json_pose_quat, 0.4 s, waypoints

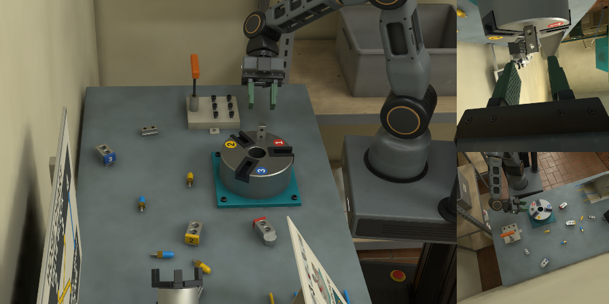R 404 21 152, -4 84 -54, -100 -5 0, 40. Base. Camera 469 1470 1162, 0 -78 -63, -100 -4 5
{"arm": {"position": [0.404, 0.021, 0.152], "rotation": [0.331, -0.636, 0.606, 0.344], "gripper": 0.040}, "base": [0.000, 0.000, 0.000]}

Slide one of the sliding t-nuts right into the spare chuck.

{"arm": {"position": [0.403, 0.046, 0.113], "gripper": 0.032}}
